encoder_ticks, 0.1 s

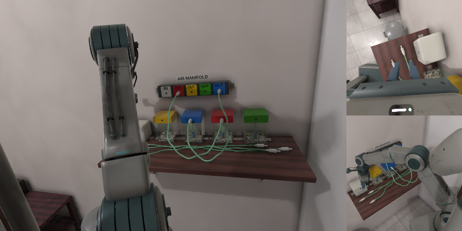R joints -45 31 3 82 8 57 -55, 445 468 154, 1 24 -97, 99 14 5, 25. Torso joints 452. Camera -108 -260 459, 73 59 -33, 59 -80 -12
1536,2396,2087,2980,2144,2696,1427,25,452

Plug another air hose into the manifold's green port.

1542,2450,2122,2971,2137,2659,1342,25,452
